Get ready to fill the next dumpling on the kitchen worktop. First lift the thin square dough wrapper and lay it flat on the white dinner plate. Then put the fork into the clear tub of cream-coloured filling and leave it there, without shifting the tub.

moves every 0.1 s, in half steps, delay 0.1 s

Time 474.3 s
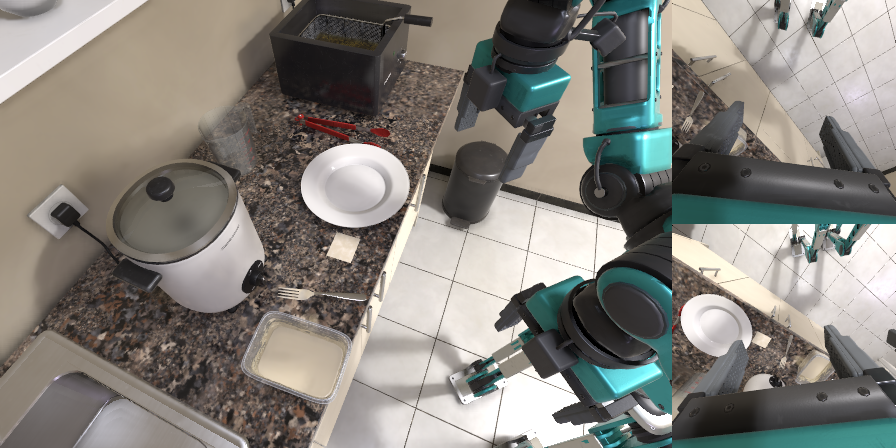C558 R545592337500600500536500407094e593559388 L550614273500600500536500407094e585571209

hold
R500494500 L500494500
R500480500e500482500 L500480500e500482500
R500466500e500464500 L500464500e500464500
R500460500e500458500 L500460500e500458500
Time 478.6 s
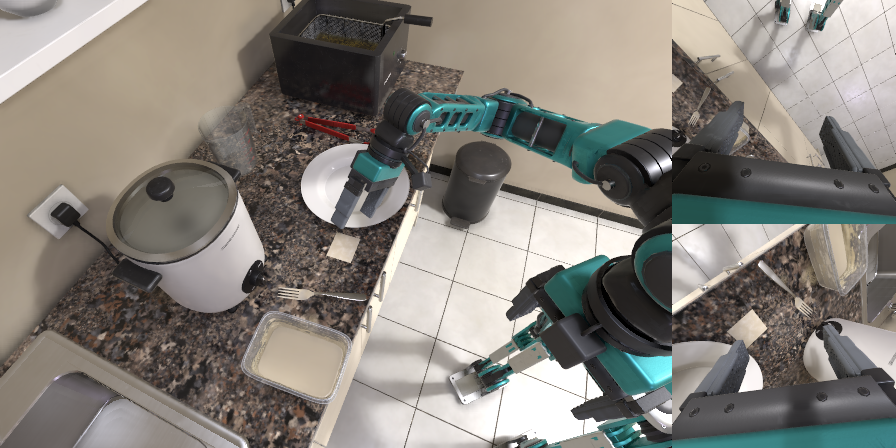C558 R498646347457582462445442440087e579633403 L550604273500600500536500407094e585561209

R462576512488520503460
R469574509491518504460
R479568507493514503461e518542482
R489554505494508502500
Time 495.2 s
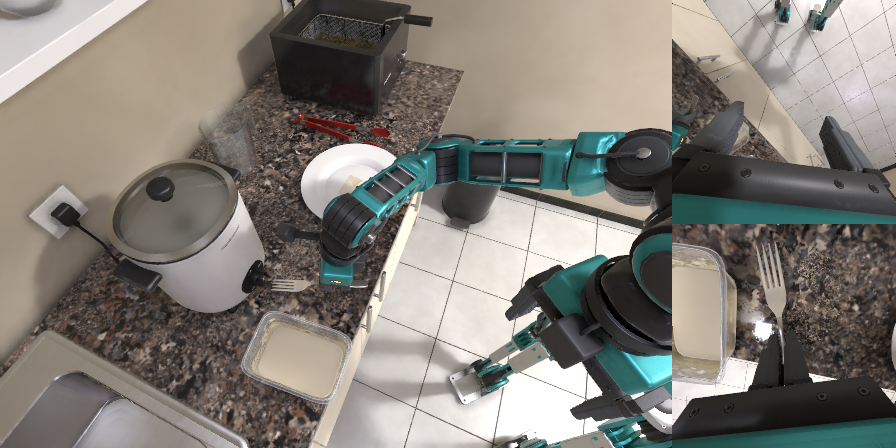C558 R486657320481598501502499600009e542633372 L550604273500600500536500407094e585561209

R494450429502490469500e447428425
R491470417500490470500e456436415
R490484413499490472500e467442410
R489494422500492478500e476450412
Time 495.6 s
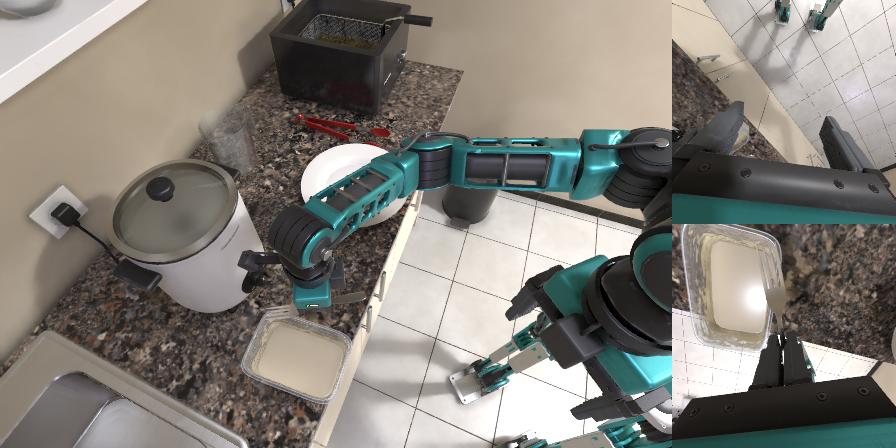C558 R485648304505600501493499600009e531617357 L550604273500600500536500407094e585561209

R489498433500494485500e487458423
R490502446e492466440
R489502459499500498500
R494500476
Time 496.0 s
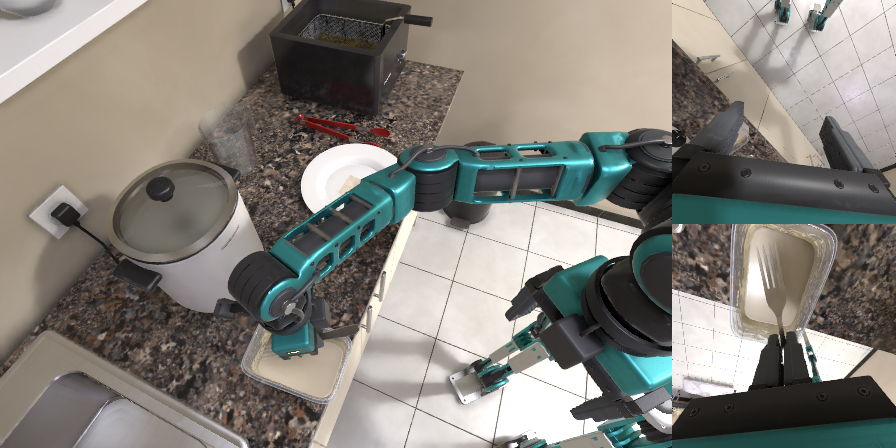C558 R483647290515599502490500599009e527607339 L550604272500600500536500407094e585561209

hold
hold
hold
R499524503
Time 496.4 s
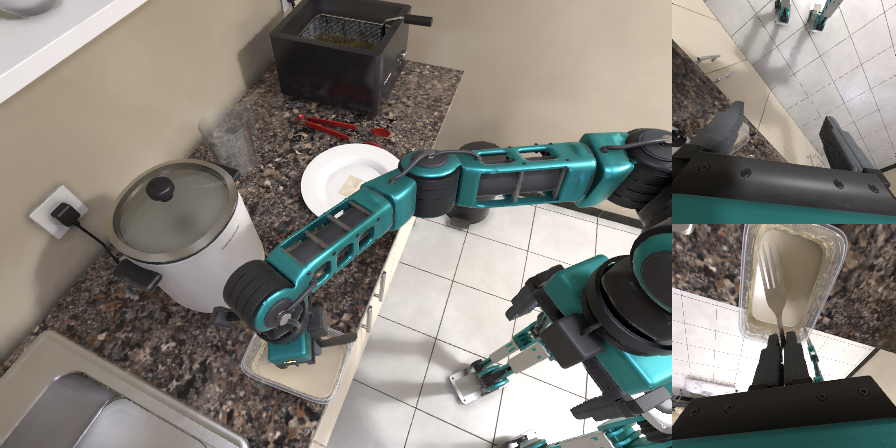C558 R482647288515599502490500599009e527606336 L550604273500600500536500407094e585561209

R500548504500502500500
R500558504
R499556503500502500500
R499550503
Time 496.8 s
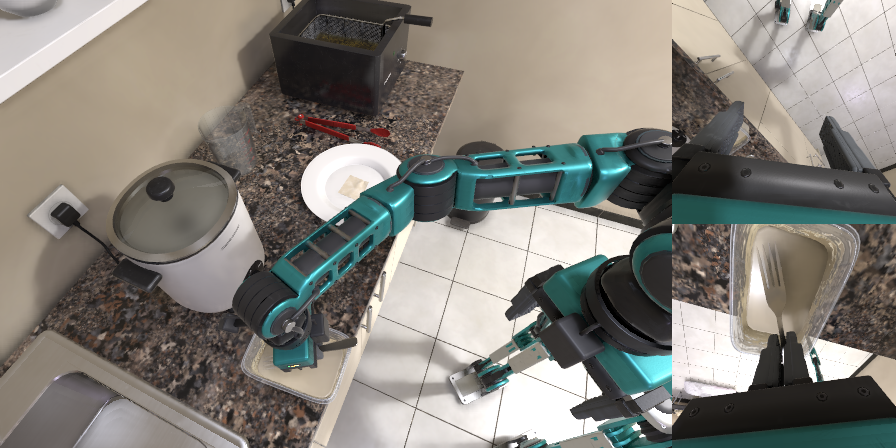C558 R482658288516599501491500600009e528610337 L550604273500600500536500407094e585561209

R501542502
R500532500
R500522500500500500512
R500512500
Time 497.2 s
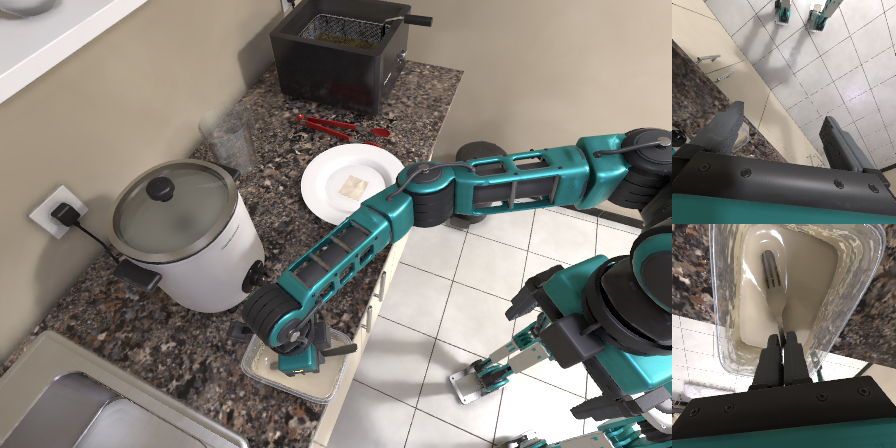C558 R482666289516599501491500600009e528615337 L550604273500600500536500407094e585561209

R500504500
hold
hold
hold
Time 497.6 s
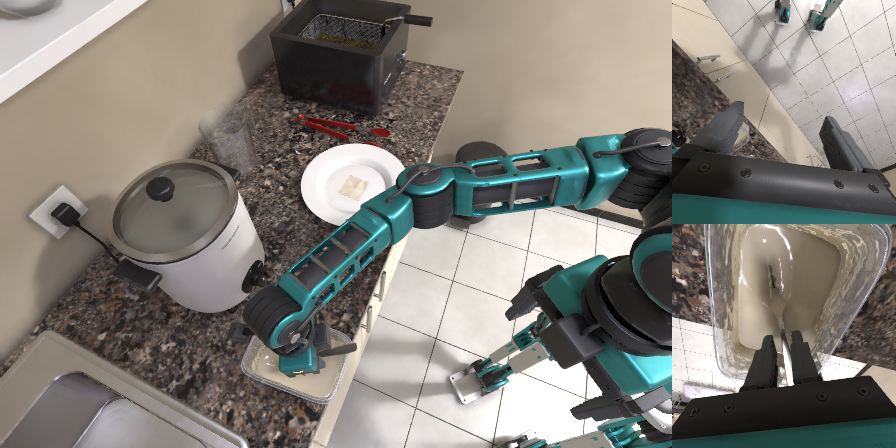C558 R482667289516599501491500600021e528616337 L550604273500600500536500407094e585561209

hold
hold
hold
hold
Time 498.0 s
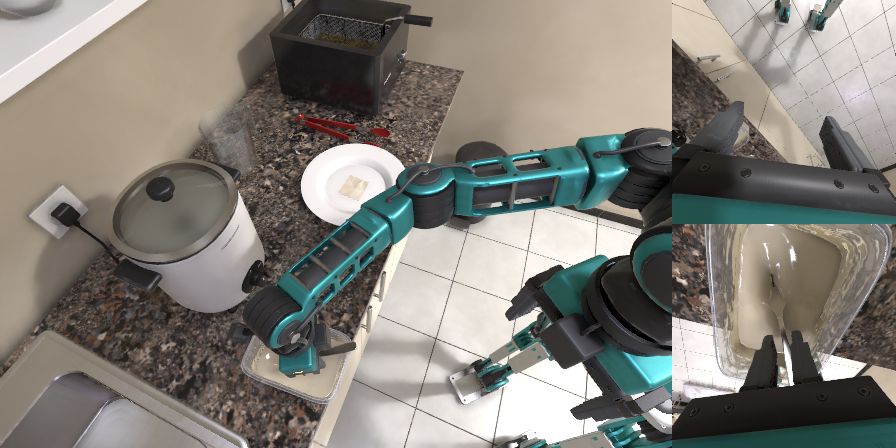C558 R482667289516599501491500600021e528616337 L550604273500600500536500407094e585561209

hold
hold
R500472500
R503444501
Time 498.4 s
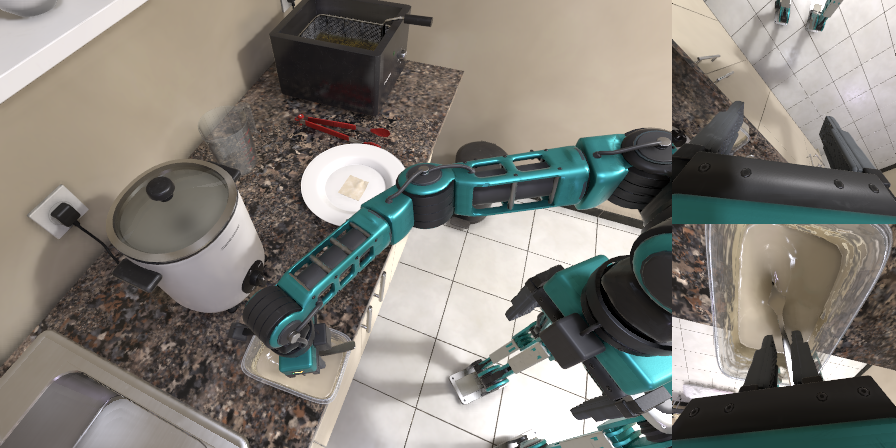C558 R482666289516599502491500600021e528616337 L550604273500600500536500407094e585561209

R510422504
R521412509500500500524
R529418512e499452535
R537432515e503446542 Le498500501
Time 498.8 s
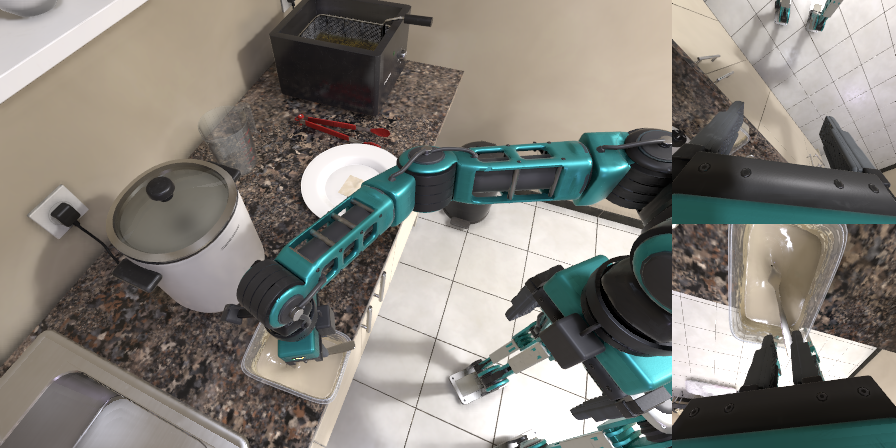C558 R485649290515599501491500600021e528609340 L550604273500600500536500407094e585561209

R537448515e505458539
R529464512e506468530
R516482506
hold
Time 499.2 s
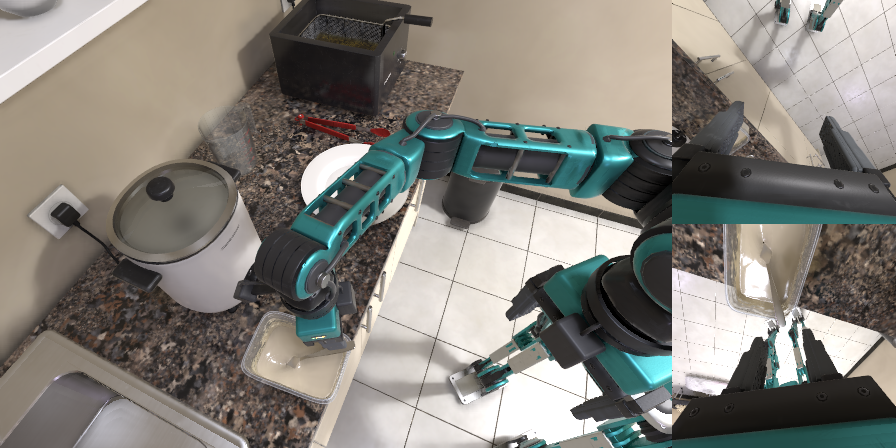C558 R492638293515599501491500600045e528599349 L550604273500600500536500407094e585561209

R500502500
hold
hold
hold
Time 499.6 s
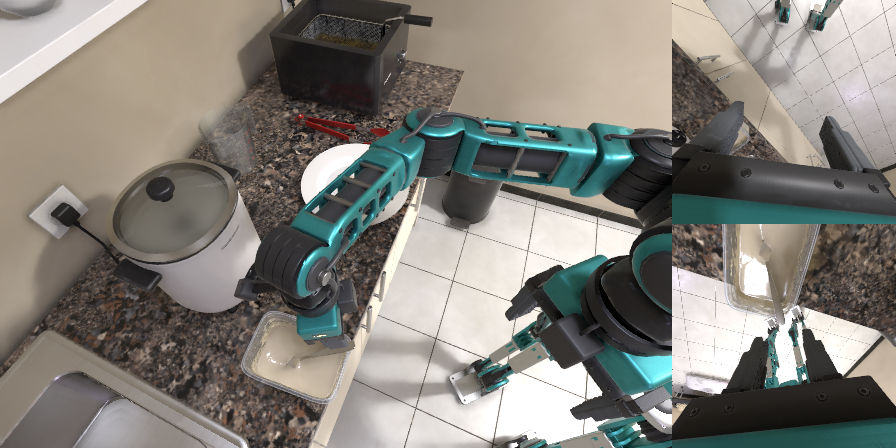C558 R492638293515599501491500600045e528599349 L550604273500600500536500407094e585561209

R500500500
hold
hold
hold
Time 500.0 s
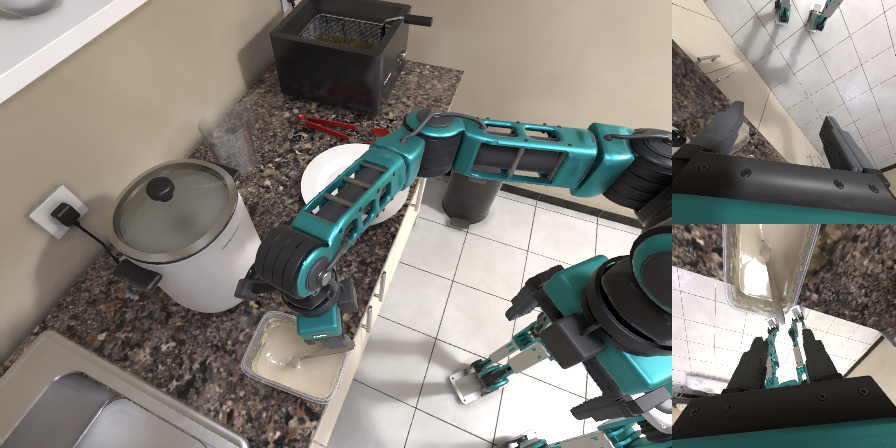C558 R492638293515599501491500600045e528599349 L550604273500600500536500407094e585561209

hold
hold
hold
hold
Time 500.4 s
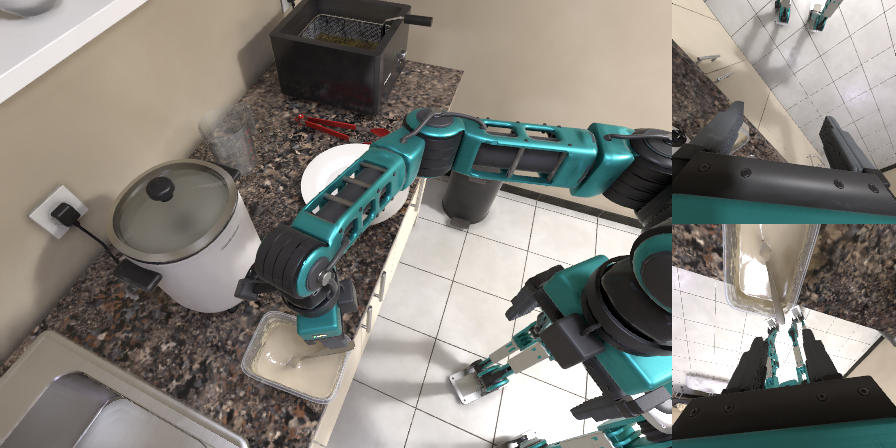C558 R492638293515599501491500600045e528599349 L550604273500600500536500407094e585561209

hold
hold
hold
hold
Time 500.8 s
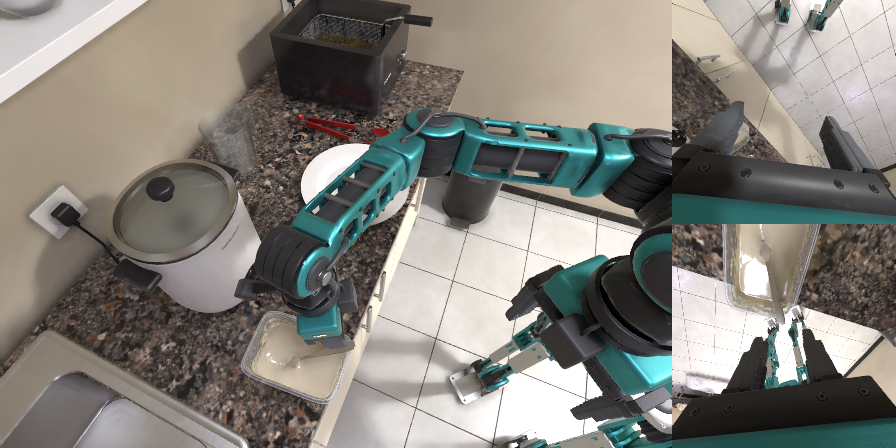C558 R492638293515599501491500600045e528599349 L550604273500600500536500407094e585561209

done
